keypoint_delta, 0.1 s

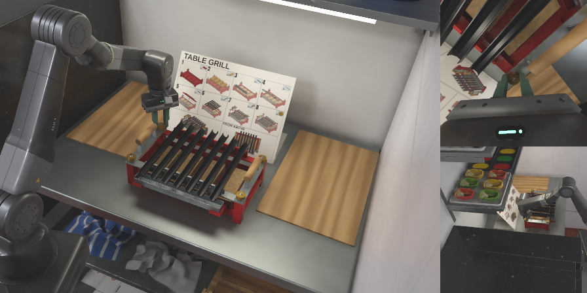R -146 868 1188, 0 100 0, -88 0 -47, 25. Base. Camera 982, 4 62 78, 100 -6 0

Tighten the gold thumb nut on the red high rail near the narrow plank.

R500501499480499479520499522 B500500500
